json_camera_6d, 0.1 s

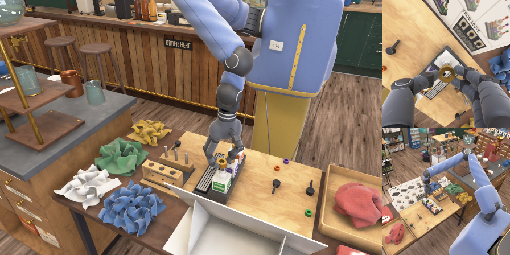R 110 116 950, -2 84 55, -97 12 -23, 27, tips 0 -26 176, 15 26 178, -15 21 178. Base. Camera 803, -1 -83 -56
{"arm": {"position": [0.110, 0.116, 0.950], "rotation": [0.258, 0.535, -0.804, -0.966, 0.124, -0.227], "gripper": 0.027, "thumb": [0.000, -0.026, 0.176], "index": [0.015, 0.026, 0.178], "middle": [-0.015, 0.021, 0.178]}, "base": [0.000, 0.000, 0.000]}

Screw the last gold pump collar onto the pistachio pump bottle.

{"arm": {"position": [0.111, 0.120, 0.948], "rotation": [0.258, 0.535, -0.804, -0.966, 0.124, -0.227], "gripper": 0.013, "thumb": [0.000, -0.016, 0.172], "index": [0.015, 0.016, 0.175], "middle": [-0.015, 0.015, 0.175]}, "base": [0.000, 0.000, 0.000]}
